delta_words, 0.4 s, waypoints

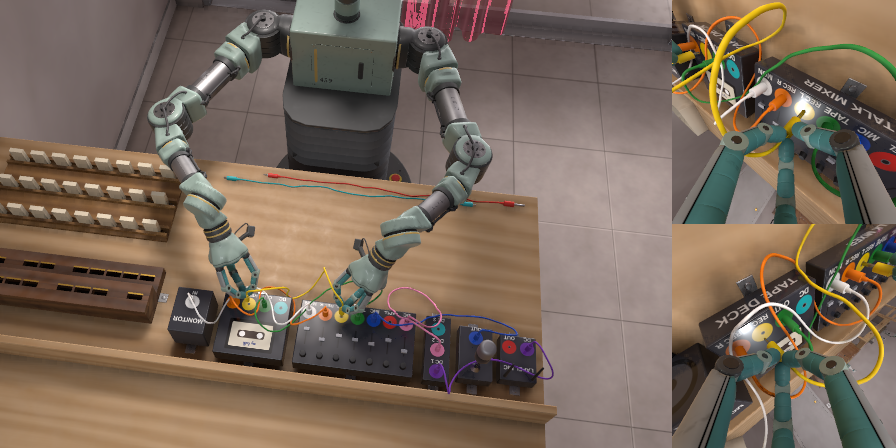R -194 1402 614, 34 73 -60, 40 -68 -61, 3, tips 0 -14 146, 7 2 143, -7 2 143. L 38 1405 584, -50 79 -37, 58 61 54, 8, tips 0 19 147, 8 -1 143, -8 -1 143. Base. Camera 1511, 1 87 50, 100 -1 0

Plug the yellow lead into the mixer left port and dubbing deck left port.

R left 1 down 11 away 1 tipnear 3 ccw 1 tipright 3 close 3t500500500i490497494m511498494 L right 0 close 8t500501499i490501495m510502494 B500501500
